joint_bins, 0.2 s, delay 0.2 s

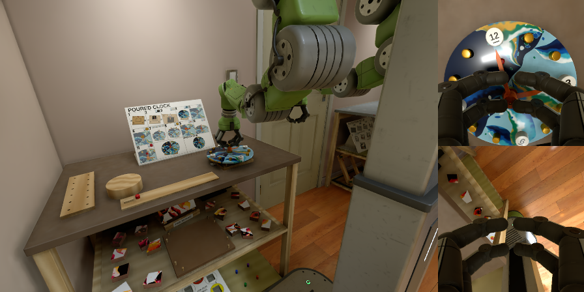R joints 18 -30 84 51 131 132 -122, 435 -316 952, 0 0 -100, -57 -82 0, 5, tips 18 -11 131, 18 10 131, -18 11 131, -18 -11 130. L joints -17 -27 73 52 34 -107 124, 481 78 900, 17 -4 -98, -29 -96 -1, 6, tips 19 11 130, 18 -11 130, -18 -11 126, -18 10 125. Torso joints 791. Base. Camera -230 537 1211, 81 -47 -34, -52 -86 -5

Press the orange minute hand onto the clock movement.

128 127 129 129 128 128 128 11 128 128 128 128 128 128 128 128 128 128 128 128 128 124 137 130 133 119 132 20 128 130 128 128 127 128 128 125 130 128 131 130 128 128 128 128
